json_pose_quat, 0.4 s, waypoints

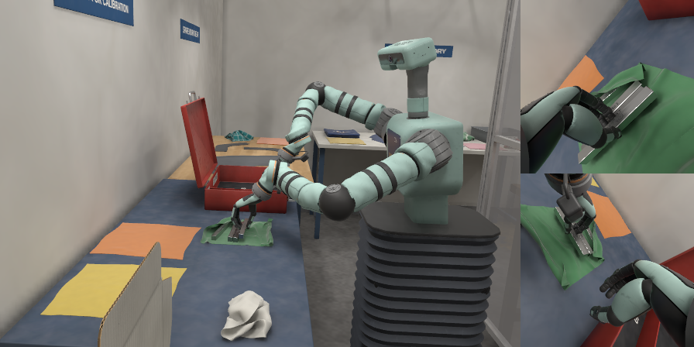R 487 -56 99, -8 -2 -100, 96 27 -8, 24, tips 13 21 104, 18 58 105, 3 58 105. L 571 109 28, -1 0 -100, -100 4 1, 9, tips 13 -29 104, 19 -50 105, 2 -50 105. Base. Camera 457 1514 528, 5 -97 -23, -100 -6 4
{"right": {"position": [0.487, -0.056, 0.099], "rotation": [0.025, -0.605, -0.795, 0.030], "gripper": 0.024, "thumb": [0.013, 0.021, 0.104], "index": [0.018, 0.058, 0.105], "middle": [0.003, 0.058, 0.105]}, "left": {"position": [0.571, 0.109, 0.028], "rotation": [0.002, 0.694, -0.720, -0.002], "gripper": 0.009, "thumb": [0.013, -0.029, 0.104], "index": [0.019, -0.050, 0.105], "middle": [0.002, -0.050, 0.105]}, "base": [0.000, 0.000, 0.000]}

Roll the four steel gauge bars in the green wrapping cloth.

{"right": {"position": [0.486, -0.056, 0.099], "index": [0.018, 0.057, 0.105], "middle": [0.004, 0.057, 0.105]}, "left": {"position": [0.571, 0.108, 0.027], "gripper": 0.011, "thumb": [0.013, -0.027, 0.104], "index": [0.018, -0.051, 0.105], "middle": [0.002, -0.052, 0.105]}}
